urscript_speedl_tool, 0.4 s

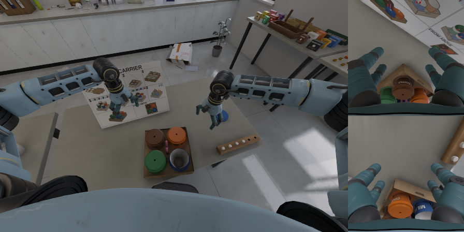R 166 501 320, 0 100 0, 54 0 -84, 88, tips 19 -52 131, 19 52 131, -19 51 131, -19 -51 131. L -236 480 364, 0 100 0, 63 0 77, 79, tips 19 48 131, 19 -47 131, -19 -48 131, -19 48 131. Base. Head 6 56. Camera 631, 0 83 55, 100 0 0

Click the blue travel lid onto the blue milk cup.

speedl(in_tool([0.225, -0.025, 0.039, 0.00, 0.00, 0.30]), a=5) # right
rq_move(54) # right
set_thumb([0.000, 0.000, 0.000]) # right
set_index([0.000, 0.000, 0.000]) # right
set_middle([0.000, 0.000, 0.000]) # right
set_ring([0.000, 0.000, 0.000]) # right
speedl(in_tool([-0.001, 0.000, 0.000, 0.00, 0.00, 0.00]), a=5) # left
rq_move(75) # left
set_thumb([0.000, 0.000, 0.000]) # left
set_index([0.000, 0.000, 0.000]) # left
set_middle([0.000, 0.000, 0.000]) # left
set_ring([0.000, 0.000, 0.000]) # left
set_base([0.000, 0.000, 0.000])
set_head([0.00, 0.00])
